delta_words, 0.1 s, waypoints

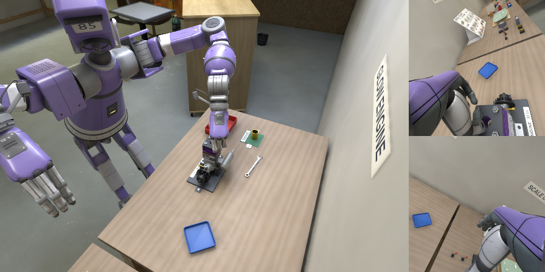R -311 411 298, 0 100 0, 79 0 -61, 96, tips 15 -12 123, 21 106 124, 4 106 125, -13 107 122. L 34 635 631, 0 100 1, -3 -1 100, 4, tips 17 -33 107, 19 -61 108, 6 -44 74, -10 -40 66. Base. Camera 796, 0 68 74, 100 1 0

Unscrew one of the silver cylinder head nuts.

R down 1 tipaway 0 L down 1 cw 30 tipleft 1 open 1t500500500i500500500m500500500r500500499 B500500501
